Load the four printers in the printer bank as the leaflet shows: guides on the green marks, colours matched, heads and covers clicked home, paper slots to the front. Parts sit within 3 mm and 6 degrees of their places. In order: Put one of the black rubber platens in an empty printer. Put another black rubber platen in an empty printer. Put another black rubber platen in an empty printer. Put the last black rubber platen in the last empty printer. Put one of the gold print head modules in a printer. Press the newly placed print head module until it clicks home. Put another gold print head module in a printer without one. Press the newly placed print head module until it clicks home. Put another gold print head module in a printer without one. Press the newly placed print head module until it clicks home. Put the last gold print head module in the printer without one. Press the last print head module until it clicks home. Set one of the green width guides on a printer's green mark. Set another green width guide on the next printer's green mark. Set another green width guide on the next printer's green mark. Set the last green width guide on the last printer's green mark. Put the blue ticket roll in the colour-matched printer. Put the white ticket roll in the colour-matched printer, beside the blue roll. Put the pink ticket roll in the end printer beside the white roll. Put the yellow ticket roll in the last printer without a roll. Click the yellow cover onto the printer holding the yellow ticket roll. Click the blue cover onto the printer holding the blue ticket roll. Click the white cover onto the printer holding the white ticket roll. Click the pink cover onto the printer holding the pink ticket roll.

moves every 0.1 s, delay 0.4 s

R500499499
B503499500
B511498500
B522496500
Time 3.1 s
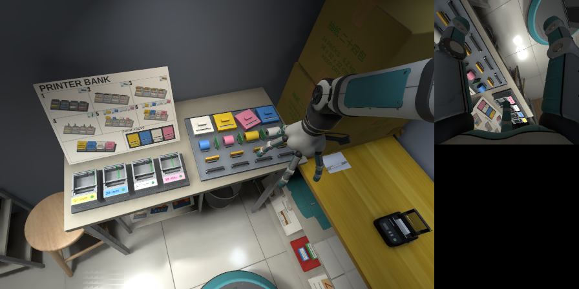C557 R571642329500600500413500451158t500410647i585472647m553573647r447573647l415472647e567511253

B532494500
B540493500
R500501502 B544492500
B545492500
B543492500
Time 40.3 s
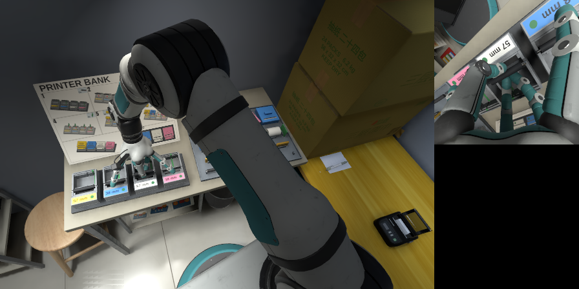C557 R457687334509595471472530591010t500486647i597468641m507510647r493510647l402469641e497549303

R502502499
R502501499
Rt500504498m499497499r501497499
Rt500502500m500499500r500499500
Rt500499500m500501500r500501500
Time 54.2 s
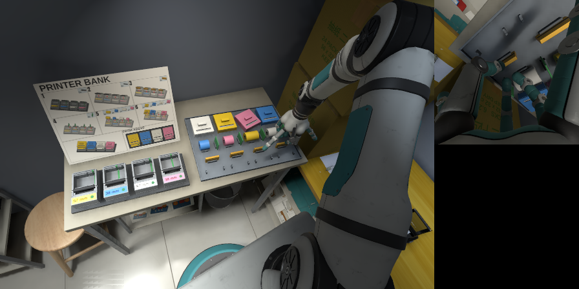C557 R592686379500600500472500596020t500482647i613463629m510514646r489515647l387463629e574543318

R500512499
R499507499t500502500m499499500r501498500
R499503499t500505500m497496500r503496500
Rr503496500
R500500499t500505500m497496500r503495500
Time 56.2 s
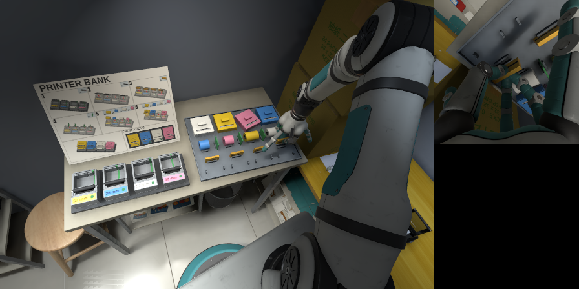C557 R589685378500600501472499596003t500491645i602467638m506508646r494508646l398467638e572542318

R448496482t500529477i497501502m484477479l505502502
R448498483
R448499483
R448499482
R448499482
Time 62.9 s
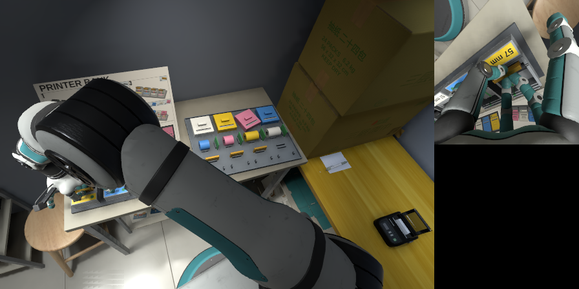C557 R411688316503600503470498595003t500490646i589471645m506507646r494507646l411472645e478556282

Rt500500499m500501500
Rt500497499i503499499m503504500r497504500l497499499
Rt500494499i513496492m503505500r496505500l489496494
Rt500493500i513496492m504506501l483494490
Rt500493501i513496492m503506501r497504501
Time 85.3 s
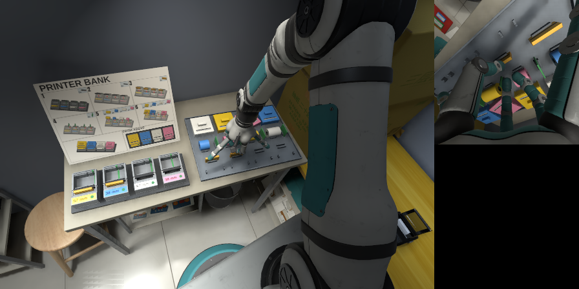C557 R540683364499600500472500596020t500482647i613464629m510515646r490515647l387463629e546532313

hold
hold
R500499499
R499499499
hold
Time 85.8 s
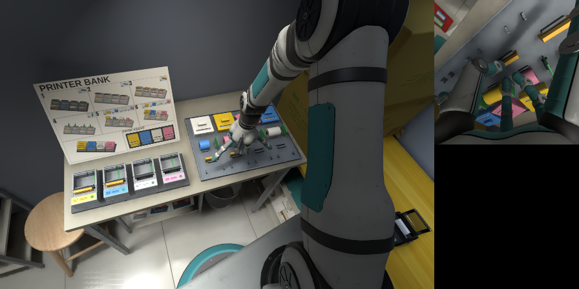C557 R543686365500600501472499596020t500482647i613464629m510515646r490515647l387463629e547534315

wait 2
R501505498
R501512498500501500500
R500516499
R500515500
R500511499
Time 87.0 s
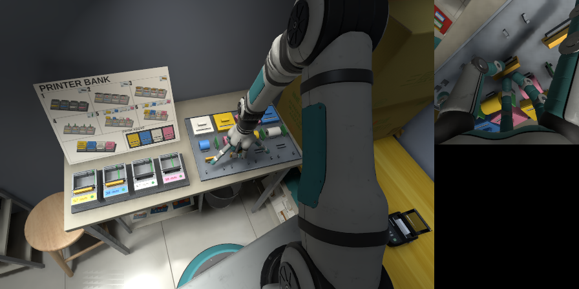C557 R542693365500600500473500596020t500482647i613464629m510515646r490515647l387463629e546539319

Rt500504500m497496500r503495500
Rt500502499m499499499r502498499
Rt500514490i497500502m493490492r508489491l502501502
Rt500526481i494501505m487482484r514481483l505502504
R500498500t500532473i494502505m483476478r518475476l507502506
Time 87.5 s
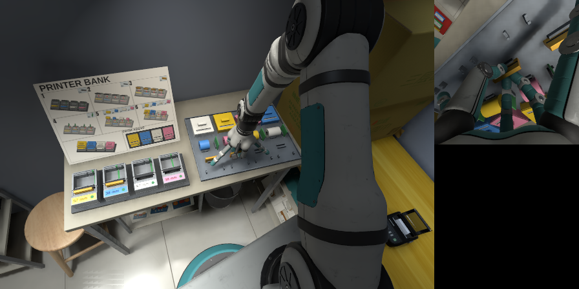C557 R542695364500600500473500596009t500488647i613464629m508511647r492511647l387463629e546540320

R500492499t500531474i494502505r517476477l506502505
R500485499i494502505r516476478l506502505
R495477497t500530475i494502505l506502505
R487472494i494502504l506502504
R474473489i494502504l506502504
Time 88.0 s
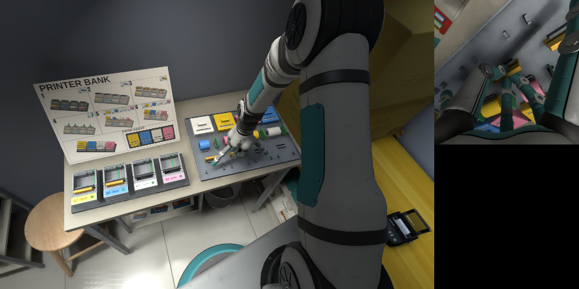C557 R542695364500600500473500596004t500491646i608465633m506509646r494509646l392465633e546540320

R462477485i494502504
R454484483499499500500i494502504l505502503
R451490482
R451494481i498501501l504501502
R451496482l504501502
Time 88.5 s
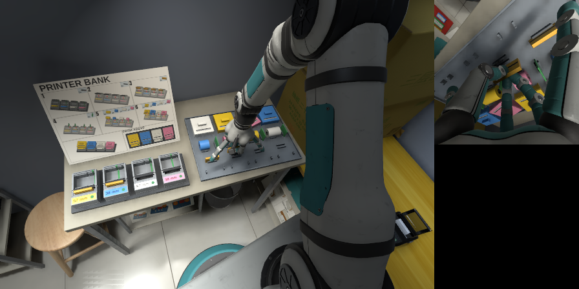C557 R538684363500600501473500596004t500491646i600467639m506509646r494509646l400467639e543531313

R451497482
R451498481t500530476i498500500r516475478l503501502
R452499481499499500500
R452500482i497501501
R451500482
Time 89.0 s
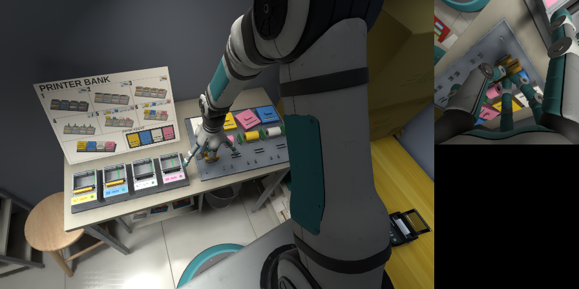C557 R511678352501600500472500596004t500491646i594470644m506509646r494509646l406470643e529527305

R451499482i498501501l499500499
R452499482
R454500483
R461503485l502500500
R469505487499499501500
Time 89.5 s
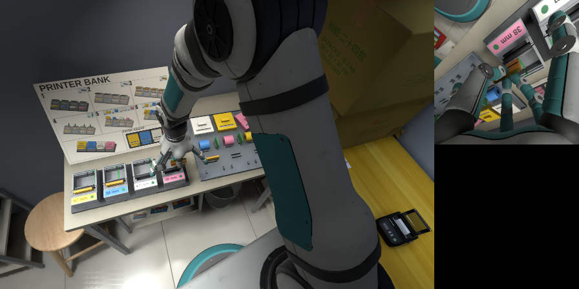C557 R484678341502600499471501596004t500491646i591470644m506509646r494509646l409470645e514528298

R479507492
R489508495500500501500
R497505497
hold
R501499500
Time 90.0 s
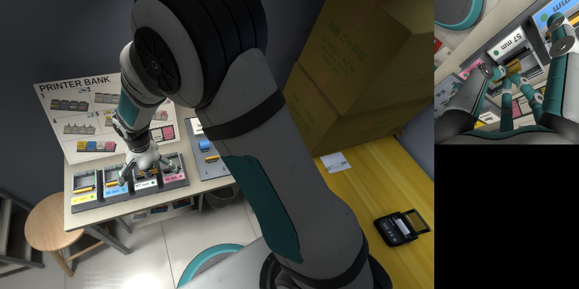C557 R461680332502600499471502596004t500491646i590471645m506509646r494509646l410471645e502533293

hold
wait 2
R502499500
hold
R502498500
R502498500
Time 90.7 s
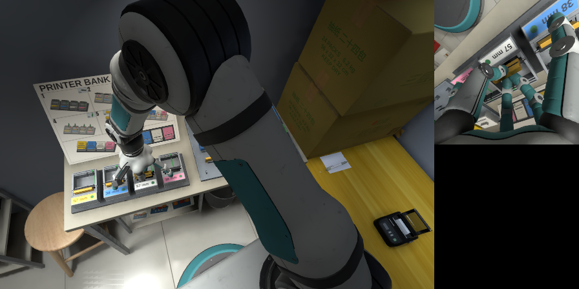C557 R457682330501600499471502596004t500491646i590471645m506509646r494509646l411471645e500535293

hold
hold
R501503500500500499500
R501507500501500499500t500529476r515474477
R501507499
R501505499
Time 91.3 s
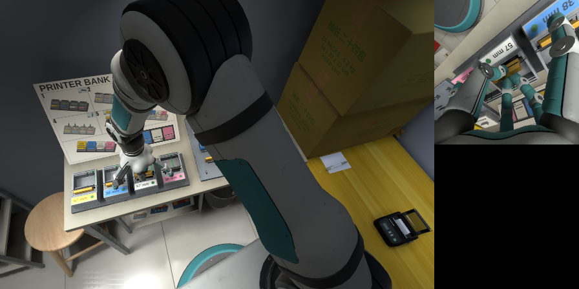C557 R458682331501600499471502596004t500491646i590471645m506509646r494509646l411471645e500535293

R502504499
R502505499
R501505499
R502506499
R502508499
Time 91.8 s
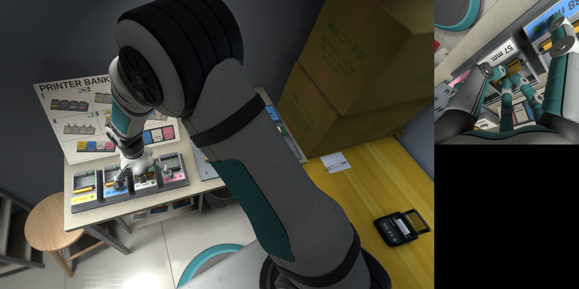C557 R458685331502600500471501596004t500491646i590471645m506509646r494508646l411471645e499537294

R502509499
R502510499
R502512499t500530475r517477479
R502512499
R502513499
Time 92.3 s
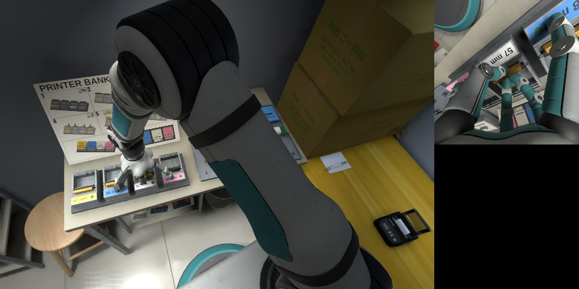C557 R457687331502600500471501596003t500491646i590471645m506509646r494508646l411471645e498539294

hold
R502512499499500499500
R502509499
R502505500
R502502500
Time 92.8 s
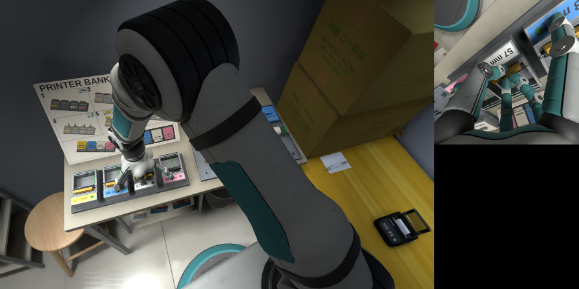C557 R458688331501600500471500596003t500490646i590471645m506507645r494507645l411471645e497539295

R502500500
R502499500
hold
hold
Rt500517489m491488491r509488491
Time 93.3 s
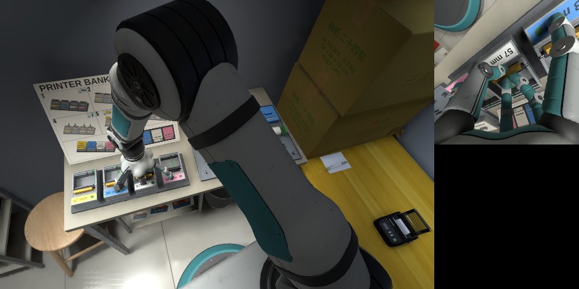C557 R458688330502600500470501596003t500490646i590471645m506508645r494507645l411471645e497539295

Rt500499500m500499500r500499500
Rm500501500r499500500
Rm500501500r499501500
Rt500501499
Rt500500499i502500499m500501500r499501500l498500499
Rt500496499i503499499m503504500r497504500l497499499
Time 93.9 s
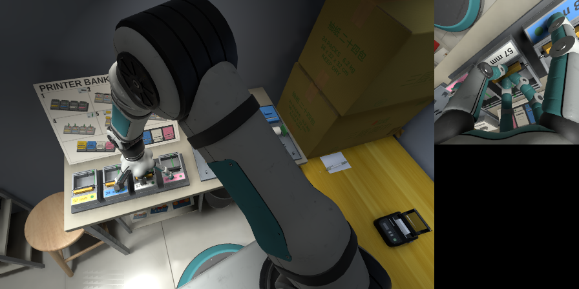C557 R458688331502600500471501596004t500489647i590471645m506508646r494508646l411471645e497539295

Rt500494499i511496494m503505500r496505500l487496493
Rt500494500i513495492m503505501r496506501l484495491
Rt500494501i513496492m503504502r496505502l485495490
R501497499t500494501i512496491m502504502r497505502l489497491
R501491499t500495501i509497493m502504502l495499496
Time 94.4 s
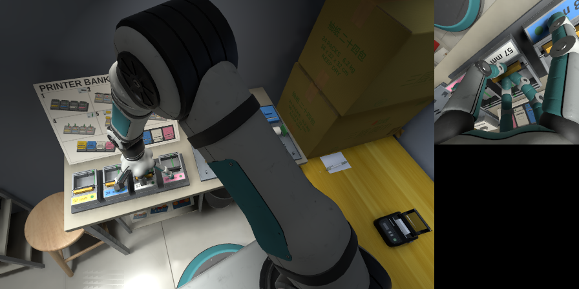C557 R458688331502600500471501596009t500486646i591471644m507509645r493509645l409470644e497539295

R502488498500500501500t500500501m501502501r500501501
R504489494501500502500t500503501r501499500l496499497
R505494492501500502500i503499497m500499500l496499496
R504497491t500502500l497499497
R503500493
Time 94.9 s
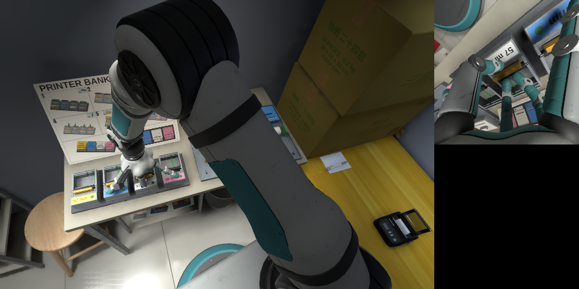C557 R458687331502600499471501596022t500479646i608465633m510514646r489516647l393465634e498538294

R502503497i503499497
R501504500r500499500
R501504500
R501505499
R501505499
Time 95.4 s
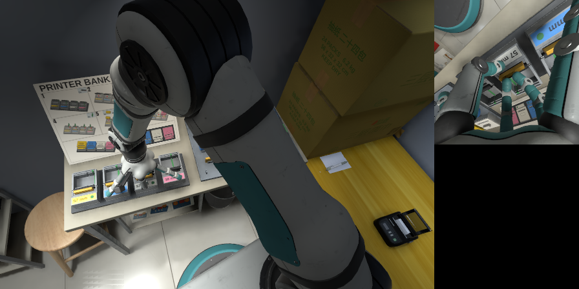C557 R459684327500600500470500596021t500482647i611464631m511515647r489515647l388464630e500534292

Rm500502501r501502501
Rr502502501
R502502498m501503501
R502500498r502503501
R502496498m501503501
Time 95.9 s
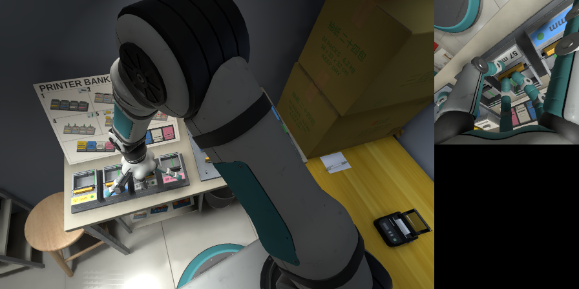C557 R459685328500600501471499596019t500482647i612464630m510513646r488513646l387464629e499535292

R501493499r502502501
R501492499m500500501
Rm500499500r499499500
hold
R501499500
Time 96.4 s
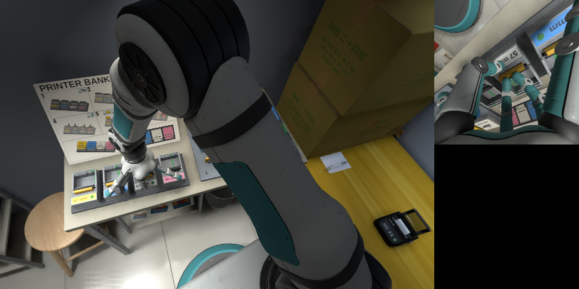C557 R459684327500600501471499596021t500482647i612464630m511515647r490515647l387464629e499534292

hold
R503496500
R505491501
R513491505
R525495511500500501500
R537498517
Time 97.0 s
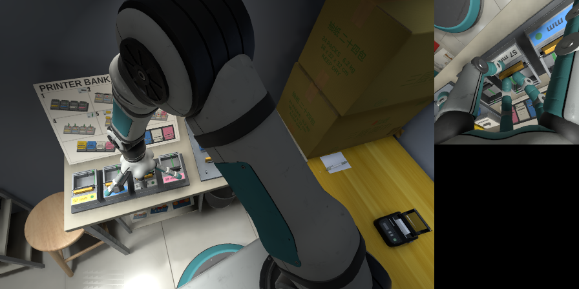C557 R459682327500600500470500596021t500482647i612464630m511515647r489515647l387464629e500533291

R545499521499501502500
R549500522
R551499523500501501500
R551499523500502501500
R551499522500502502500
